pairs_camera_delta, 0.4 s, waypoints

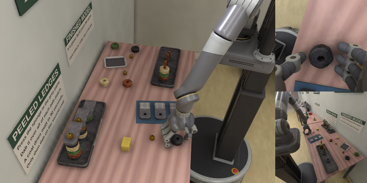R 187 217 1221, -2 72 69, -98 11 -14, 67, tips 0 -46 176, 30 44 178, 0 45 178, -30 44 178. Base. Camera 1027, 2 -72 -69

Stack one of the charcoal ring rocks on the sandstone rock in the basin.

position x=+0 y=+2 z=+1 rotation rx=-0.1 ry=-0.1 rz=+0.0 grip=+1 thumb thumb_x=+0 thumb_y=-1 thumb_z=+0 index index_x=+0 index_y=+0 index_z=+0 middle middle_x=+0 middle_y=+0 middle_z=+0 ring ring_x=+0 ring_y=+0 ring_z=+0 | base forward=+0 left=+0 turn_left=+0.0
